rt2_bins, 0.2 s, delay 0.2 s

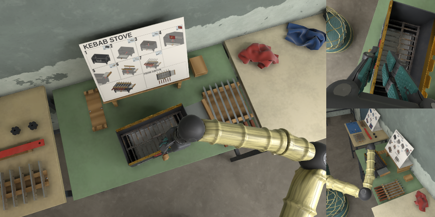R 659 -179 231, 3 34 -94, 100 -10 -1, 20. Base. Camera 540 -104 1221, 26 -13 -96, -43 -90 0

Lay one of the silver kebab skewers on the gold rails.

0 121 108 130 130 127 98 210 128 128 128
